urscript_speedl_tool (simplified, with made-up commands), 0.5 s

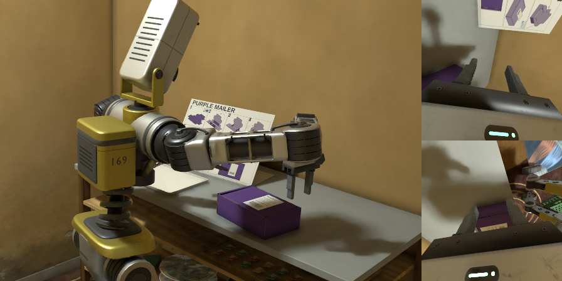R 289 592 1545, 1 100 1, -80 1 -60, 60. L 90 612 1889, 72 43 54, 35 -90 26, 60. Base. Camera 768, 1 28 96, 100 -5 0

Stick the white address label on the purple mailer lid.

halt
